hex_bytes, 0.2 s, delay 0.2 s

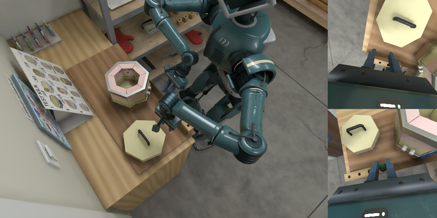R 27 905 559, -48 81 -33, -55 1 83, 21. L 30 881 372, 0 100 0, -68 0 73, 36. Base. Camera 1872, 1 89 46, 100 -2 0

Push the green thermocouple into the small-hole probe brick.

8FDA5A7626C9584B38E56800800800800800800ACE800800800
